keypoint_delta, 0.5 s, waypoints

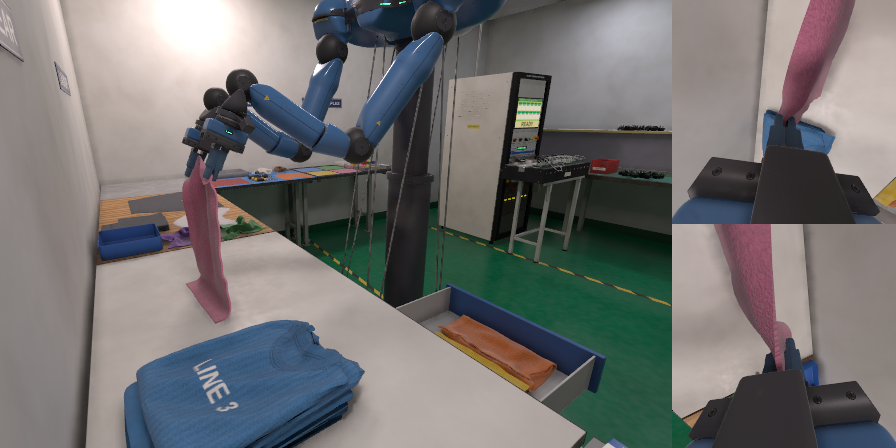R -423 148 995, -36 90 -23, -76 -43 -50, 8. L -300 124 814, -36 90 -23, 76 43 49, 4. Base. Camera 1278, 0 29 96, 100 1 0

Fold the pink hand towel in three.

R546547530510502507515509511 L546547532511504506517511509 B500500500
